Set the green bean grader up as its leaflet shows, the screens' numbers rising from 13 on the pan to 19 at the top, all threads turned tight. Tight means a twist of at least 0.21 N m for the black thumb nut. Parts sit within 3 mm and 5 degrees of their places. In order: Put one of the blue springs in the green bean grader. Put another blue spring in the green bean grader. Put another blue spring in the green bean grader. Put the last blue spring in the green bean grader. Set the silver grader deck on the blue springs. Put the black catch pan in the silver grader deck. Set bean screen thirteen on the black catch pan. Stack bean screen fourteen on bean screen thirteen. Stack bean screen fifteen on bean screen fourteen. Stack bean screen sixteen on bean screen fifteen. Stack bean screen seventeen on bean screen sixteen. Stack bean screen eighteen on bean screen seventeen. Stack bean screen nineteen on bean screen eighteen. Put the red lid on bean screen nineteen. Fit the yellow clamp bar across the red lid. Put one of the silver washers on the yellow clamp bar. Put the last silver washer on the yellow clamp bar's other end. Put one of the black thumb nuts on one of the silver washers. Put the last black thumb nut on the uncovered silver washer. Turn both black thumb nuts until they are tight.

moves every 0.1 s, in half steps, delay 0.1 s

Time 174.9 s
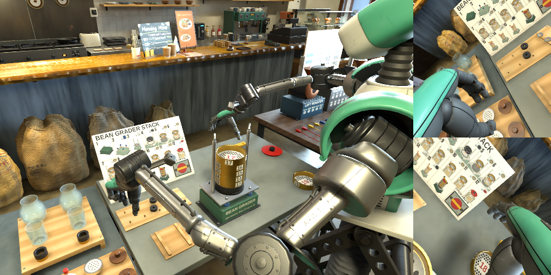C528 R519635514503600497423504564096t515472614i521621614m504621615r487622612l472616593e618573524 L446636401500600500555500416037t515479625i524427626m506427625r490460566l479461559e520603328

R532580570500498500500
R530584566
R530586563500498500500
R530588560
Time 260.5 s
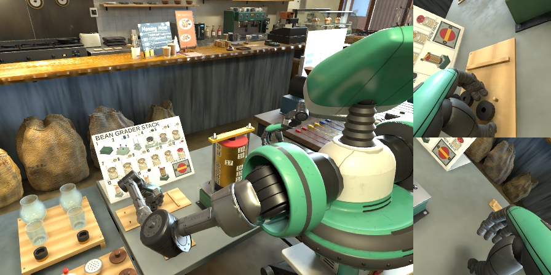C528 R572651516501600500427501568040t515519625i521574625m504574625r487575622l473577609e670603469 L447696468499600500455500411045t515483624i524423626m506423625r490460566l478461560e472635375

Lt500488500i500513500m500512500
Lt500489500i500513500m500512500
Lt500490500i500506500m500506500
Lt501498499i500502499m500502499
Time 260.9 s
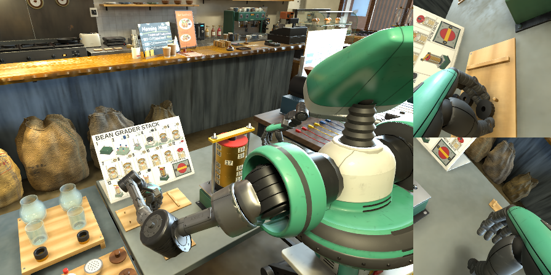C528 R572651516501600500427501568040t515519625i521574625m504574625r487575622l473577609e670603469 L447696468499600500455500411026t515475625i524435626m506433626r490460566l478461560e472635375

Lt501491497i499503498m500503497r500500498l501500498
Lt502486496i499507498m500506497r500500497
Lt501485496i499507498l501500497
Lt501485496i499508498m500508498r500500497
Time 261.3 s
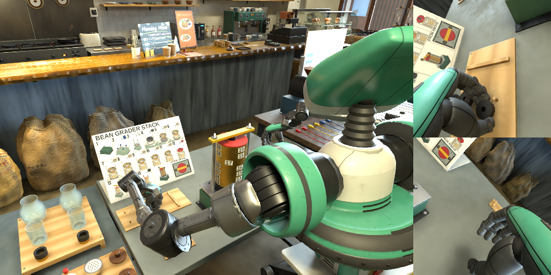C528 R572651516501600500427501568040t515519625i521574625m504574625r487575622l473577609e670603469 L447696468499600500455500411025t515474624i524435626m506434625r490460565l479461558e472635375

Lr500500497l501500498
Lm500508497r500500497l500500498
Li498508498r500500497l500500498
L500496500
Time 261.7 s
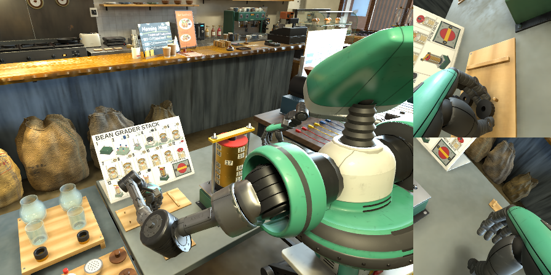C528 R572651516501600500427501568040t515519625i521574625m504574625r487575622l473577609e670603469 L447696468499600500455500411024t515473624i525435626m506434626r490460561l479461555e472635375

L500482500r500499497l500499498
L503462500
L514438503e484478485
L528422508500498500500r500499498l500499498e483474480
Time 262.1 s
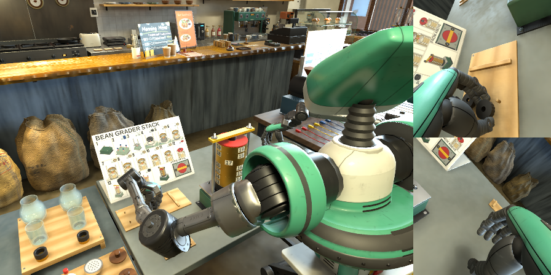C528 R572651516501600500427501568040t515519625i521574625m504574625r487575622l473577609e670603469 L447693468499600500455500411024t515474624i524435626m506434625r490459558l479460553e471634374

L544412515501494499500
L555412518500492497500
L562412519499492499500r499499499l500499499
L565412522500494500500
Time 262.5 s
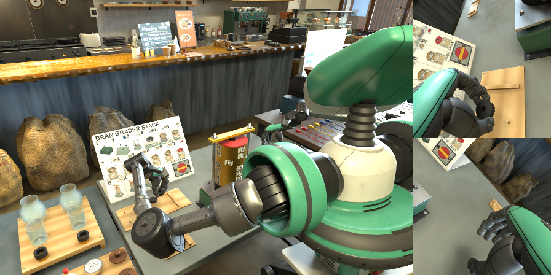C528 R572651516501600500427501568040t515519625i521574625m504574625r487575622l473577609e669603469 L456676470500600501458500409024t515474624i524435626m506434625r490458557l478459551e468630370

L567412523500494500500
L565412525501492499500
L564410523501492499500
L562410522499492499500
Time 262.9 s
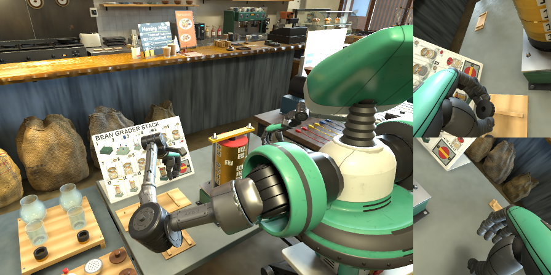C528 R572651516501600500427501568040t515519625i521574625m504574625r487575622l473577609e669603469 L469658475499600500463500407024t515474624i524435626m506434625r490458556l478458551e466627372

L561410523499492499500
L564410523500492500500
L565412522500492500500
L568414522500492500500
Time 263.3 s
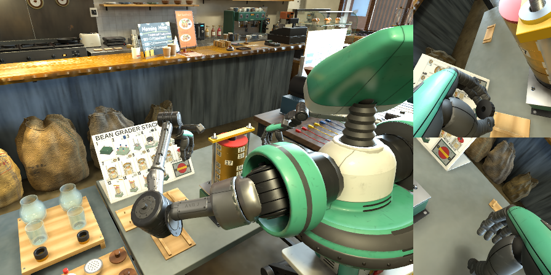C528 R572651516501600500427501568040t515519625i521574625m504574625r487575622l473577609e669603469 L482639480499600500468500405024t515474624i524435626m506434625r490458556l478458551e466624381

L571416522501492499500
L575418520501492499500
L581426517500492500500
L585432516500492500500
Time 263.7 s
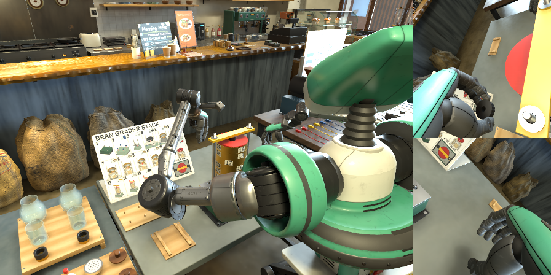C528 R572651516501600500427501568040t515519625i521574625m504574625r487575622l473577609e669603469 L497622484500600501474501403024t515474624i524435626m506434625r490458556l478458551e469619394

L592440515500492500500
L596446513500492500500
L601452512500492500500
L603458509500492500500
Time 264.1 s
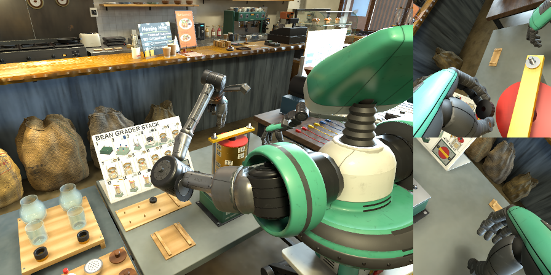C528 R572651516501600500427501568040t515519625i521574625m504574625r487575622l473577609e669603469 L515609487499600500480500402024t515474624i524435626m506434625r490458556l478458551e476613408

L600464506500492500500
L591470505500492500500e543468548
L569478503
L545486502501498499500
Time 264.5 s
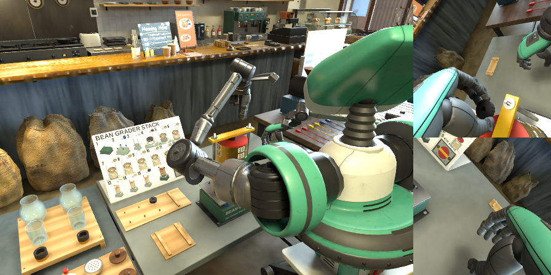C528 R572651516501600500427501568040t515519625i521574625m504574625r487575622l473577609e669603469 L536601489499600500486500401024t515474624i524435626m506434625r490458556l478458551e485607420

L523494500
L508496500
L503498500
L501498499500498500500
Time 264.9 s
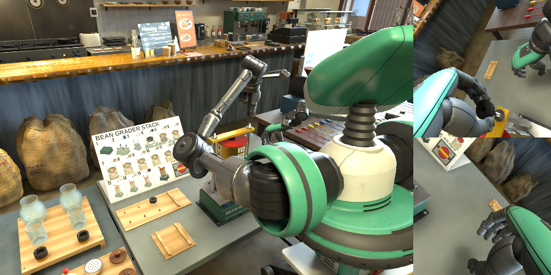C528 R572651516501600500427501568040t515519625i521574625m504574625r487575622l473577609e669603469 L542599489500600501487501401024t515474624i524435626m506434625r490458556l478458551e488605423

L500500500
hold
hold
hold
L497516500499500499500
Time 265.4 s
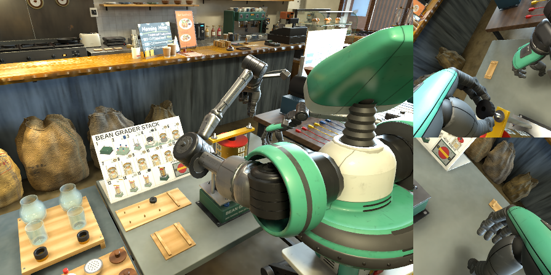C528 R572651516501600500427501568040t515519625i521574625m504574625r487575622l473577609e670603469 L542599489500600501488501401024t515474624i524435626m506434625r490458556l478458551e489604423

L494532500
L494536500
L497528500
L499516499
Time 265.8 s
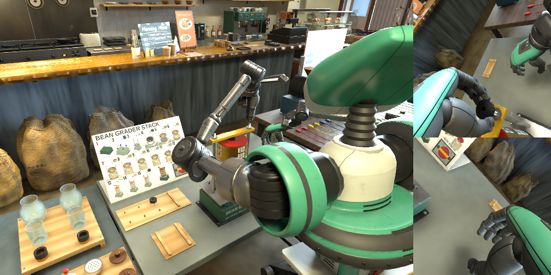C528 R572651516501600500427501568040t515519625i521574625m504574625r487575622l473577609e670603469 L542604489500600500488500401024t515474624i524435626m506434625r490458556l478458551e487608421

hold
hold
hold
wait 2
L500504500
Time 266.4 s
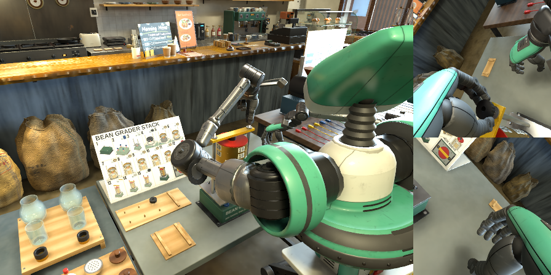C528 R572651516501600500427501568040t515519625i521574625m504574625r487575622l473577609e670603469 L541606489500600500488500401024t515474624i524435626m506434625r490458556l478458551e487609420

L500508500
L500512500
L500512500
L500512500
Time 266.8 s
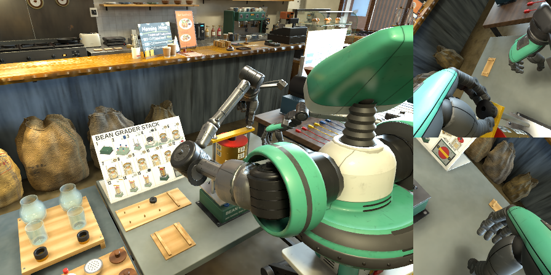C528 R572651516501600500427501568040t515519625i521574625m504574625r487575622l473577609e670603469 L541608489500600500488500401024t515474624i524435626m506434625r490458556l478458551e487610420

L500510500
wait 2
Lt502489497i499506498m500505498r500499500
Lt501496499i500502499m500502499r500499500
Lt500501500i500499500m500499500r500501500
Lt500501500i500499500m500499500r500501500
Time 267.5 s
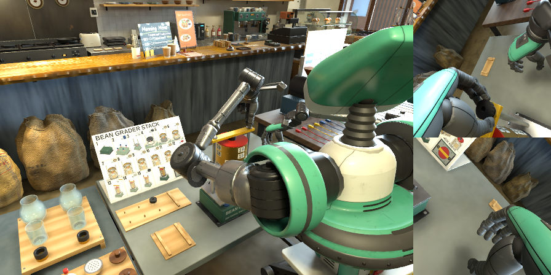C528 R572651516501600500427501568040t515519625i521574625m504574625r487575622l473577609e670603469 L541610490500600500488500401027t515475624i524434626m506433625r490458556l478458551e487611420

Lt500502500i500498500m500498500
Lt500502500i500497500m500498500
Lt500506500i499493500m500494500r500500501l500501501
Lt500506500i499491500m500493500r500501504l501503503
Lt500504500i500494500l500501504
Lr500501507l501501506
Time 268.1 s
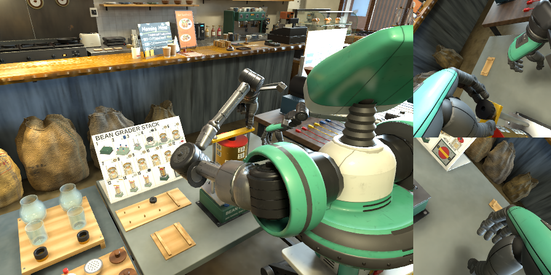C528 R572651516501600500427501568040t515519625i521574625m504574625r487575622l473577609e669603469 L541610490500600500488500401038t515480624i524427626m506427625r490459557l478459552e487611419

L501496499l501501505
L501482499r500500504
L499464499t500501500i500498500m500498500r500500502l500500502
L490458502500502500500r500500502
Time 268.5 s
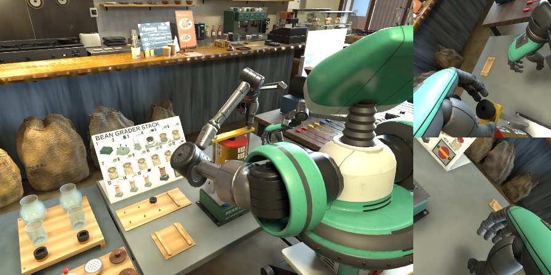C528 R572651516501600500427501568040t515519625i521574625m504574625r487575622l473577609e670603469 L541609489500600500488500401042t515482624i524425626m506425625r490460564l479461558e487611420

L480464503t500501500l500500501
L455482506500504500500
L429500509500506500500
L408520508500506500500
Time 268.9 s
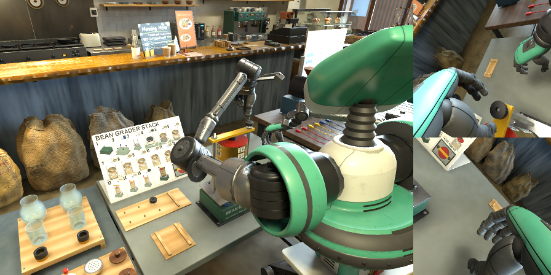C528 R572651516501600500427500568040t515519625i521574625m504574625r487575622l473577609e670603469 L537602490500600500486500401045t515483624i524423626m506423625r490460566l478461559e486607420

L397534505500506500500
L397546500500506500500
L400554497500506500500
L405564494
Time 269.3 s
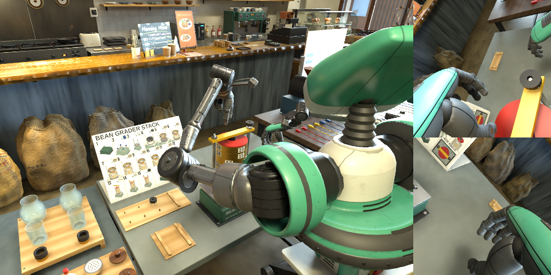C528 R572651516501600500427501568040t515519625i521574625m504574625r487575622l473577609e670603469 L517608492500600500482500402045t515483624i524423626m506423625r490460566l478461559e478612411

L408568491500502500500
L412572490
L415576487e474522441
L421580487
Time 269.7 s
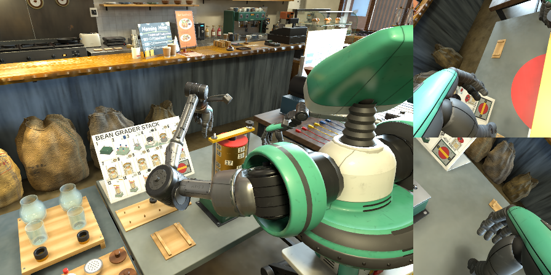C528 R572651516501600500427501568040t515519625i521574625m504574625r487575622l473577609e670603469 L498622490500600500479500402045t515483624i524423626m506423625r490460566l478461559e471618399

L422584488
L425584488500498500500
L426586487499496501500
L428586485500496503500
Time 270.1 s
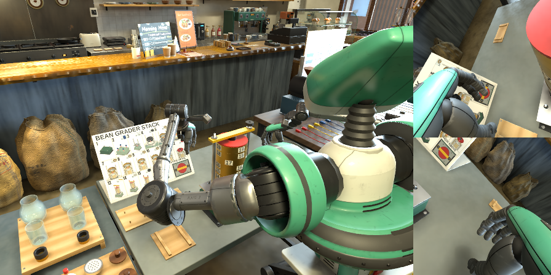C528 R572651516501600500427501568040t515519625i521574625m504574625r487575622l473577609e670603469 L481640488501600499480500402045t515483624i524423626m506423625r490460566l478461559e468623387

L429588484501496501500
L431590485500496500500
L431590485500496500500
L432588487501496501500
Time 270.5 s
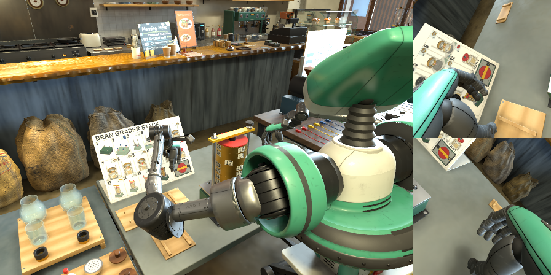C528 R572651516501600500427500568040t515519625i521574625m504574625r487575622l473577609e670603469 L466658485500600499483499402045t515483624i524423626m506423625r490460566l478461559e468627380

L431588485501496501500
L433584485500496500500
L439578488500496500500
L453558491500496503500
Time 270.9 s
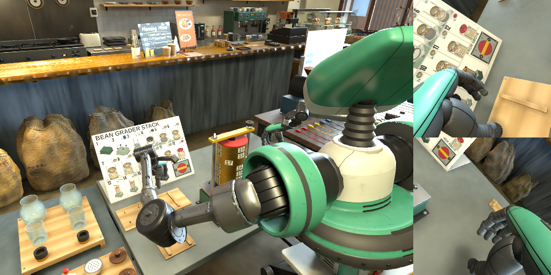C528 R572651516501600500427501568040t515519625i521574625m504574625r487575622l473577609e670603469 L452677482501600499485500401045t515483624i524423626m506423625r490460566l478461559e469630379

L470538493
L484518496
L494508497
hold
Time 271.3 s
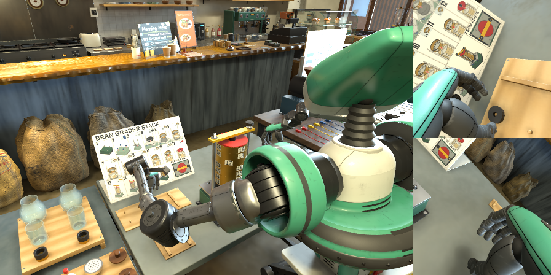C528 R572651516501600500427501568040t515519625i521574625m504574625r487575622l473577609e670603469 L445686481500600499487499401045t515483624i524423626m506423625r490460566l478461559e471632380

L499500499
hold
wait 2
L501510501
L501524501501498499500
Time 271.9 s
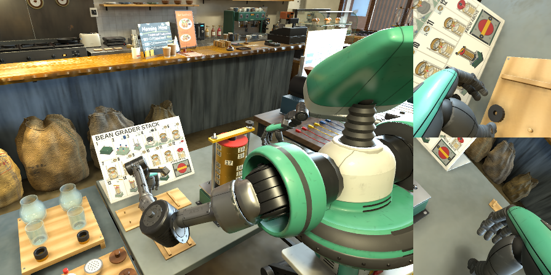C528 R572651516501600500427501568040t515519625i521574625m504574625r487575622l473577609e670603469 L444686480500600499487499401045t515483624i524423626m506423625r490460566l478461559e471632380

L501536501
L501538501
L500534500
L500526500
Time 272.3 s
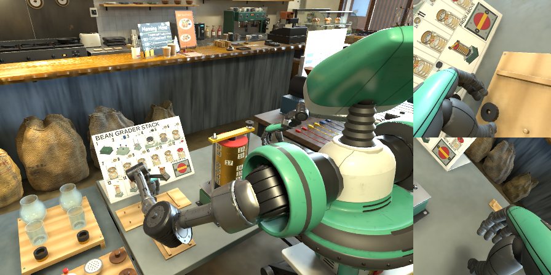C528 R572651516501600500427501568040t515519624i521574625m504574625r487575622l473577609e670603469 L444693481500600500488500401045t515483624i524423626m506423625r490460566l478461559e472634382

L500514500
hold
hold
Lt500497500i500504500m500503500
Lt500492500i500509500m500509500
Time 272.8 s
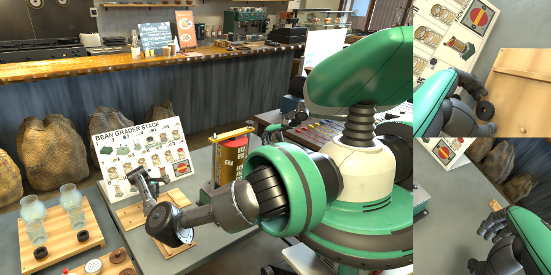C528 R572651516501600500427501568040t515519625i521574625m504574625r487575622l473577609e670603469 L444696481500600500488500401045t515483624i524423626m506423625r490460566l478461559e473635382

Lt500488500i500513500m500512500
Lt500489500i500513500m500512500
Li500507500m500506500
Lt501498499i499502499m500501499
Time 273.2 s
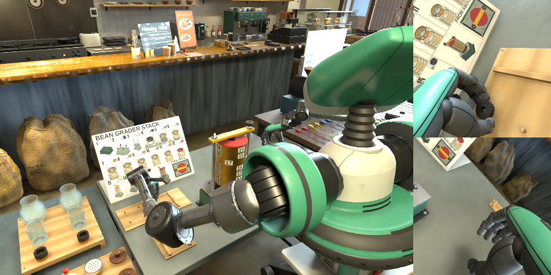C528 R572651516501600500427501568040t515519625i521574625m504574625r487575622l473577609e670603469 L444696481500600500488500401026t515475625i524434626m506433626r490460566l478461559e473635382

Lt501492498i499504498m500503498r500500498l500500499
Lt502486496i498506497m500506497r500500497l501500497
Lt501485496i499507498
Lt501484496i499508498m499507497r500500497l501499497
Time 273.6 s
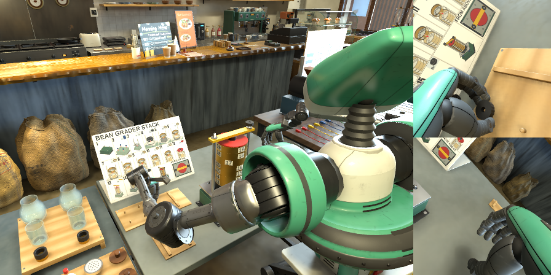C528 R572651516501600500427501568040t515519625i521574625m504574625r487575622l473577609e670603469 L444696481500600500488500401026t515475624i524435626m507434625r490460564l479461558e473635382

Lt501485496i499509498r500500497
Ll500500498
Lm500507498r500500497l500500498
hold
